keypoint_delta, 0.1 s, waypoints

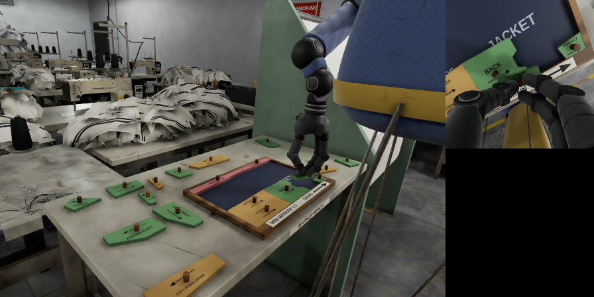R 277 334 797, 0 100 0, 97 0 23, 1, tips 0 -13 177, 15 13 179, -15 8 177. Base. Camera 427, 2 33 94, 100 -5 0

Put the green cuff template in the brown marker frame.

R526501519505500500495500503t500504498i500494498m500500500 B500501500
